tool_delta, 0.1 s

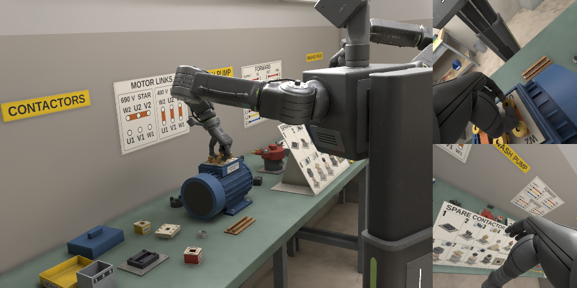R 445 168 1619, 0 100 0, -50 0 86, 81, tips 13 -10 103, 18 89 104, 3 90 105, -11 90 102, -24 88 86. L -16 410 1465, -15 98 9, -84 -18 52, 6, tips 19 -27 90, 15 -52 93, 5 -38 52, -9 -36 47, -18 -35 43. Base. Camera 599, -2 23 97, 100 7 0

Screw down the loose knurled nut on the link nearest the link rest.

R501500500 L502501502500498509494t497480488i505522483m500500501r500500500l500500500 B500500500
